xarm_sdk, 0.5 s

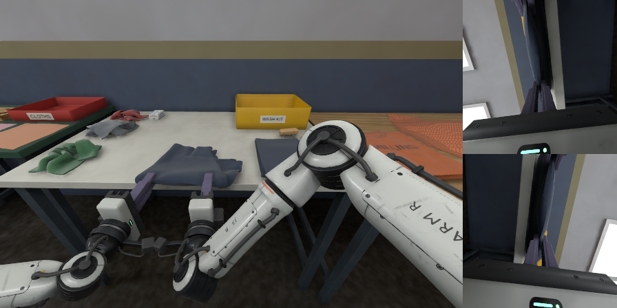R 565 -6 40, 99 -12 0, 1 0 100, 9. L 594 166 38, 98 -21 0, 0 0 -100, 9. Base. Head -9 32. Camera 159 -13 376, 84 -13 -52, -15 -99 0
right.set_servo_cartesian([564.9, -6.2, 39.5, 90.3, 0.3, 83.1])
right.set_gripper_position(60)
left.set_servo_cartesian([594.1, 165.9, 37.8, -90.2, -0.1, -102.2])
left.set_gripper_position(62)
base.move(0.0, 0.0, 0.0)
head.move(-8.5, 31.6)

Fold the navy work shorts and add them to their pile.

right.set_servo_cartesian([577.8, -12.5, 86.2, 90.1, 0.3, 84.6])
right.set_gripper_position(33)
left.set_servo_cartesian([602.4, 161.5, 84.9, -89.9, 0.0, -100.4])
left.set_gripper_position(36)
head.move(-8.6, 31.6)
